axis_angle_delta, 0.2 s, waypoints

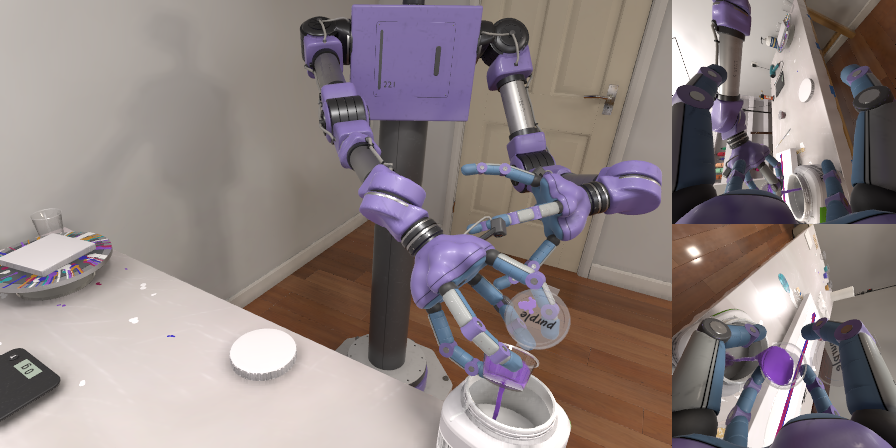R 932 53 234, 62 60 -51, 78 -53 33, 75, tips 0 -47 179, 47 0 179, 0 47 179, -48 0 179. L 642 86 276, 5 -96 -28, -87 9 -48, 195, tips 0 110 179, 110 0 179, 0 -111 179, -110 0 179. Camera 1407 -180 637, -90 -2 -43, -2 100 1

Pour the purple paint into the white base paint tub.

right position: 0.0 0.3 -0.4; rotation: -0.55 -0.67 0.50 7.0; gripper: 6.0; thumb: 0.0 0.1 0.0; index: 0.0 0.0 0.0; middle: -1.3 -2.0 -0.7; ring: 1.9 1.3 -0.7
left thumb: 0.0 0.0 0.0; index: 0.0 0.0 0.0; middle: 0.0 0.0 0.0
